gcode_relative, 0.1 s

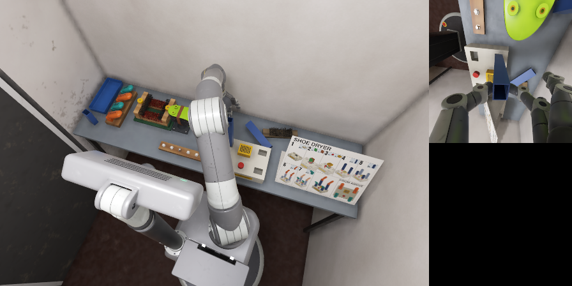R 550 188 264, -6 -29 -95, 99 11 -10, 25, tips 0 -25 175, 30 94 176, 0 23 177, -30 94 176. Base. Camera -91 -16 1368, 41 18 -90, 38 -92 -1

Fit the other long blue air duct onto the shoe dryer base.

G91 G1 X-2.3 Y-2.1 Z-1.6 A0.5 B-0.7 C0.0 S9.9
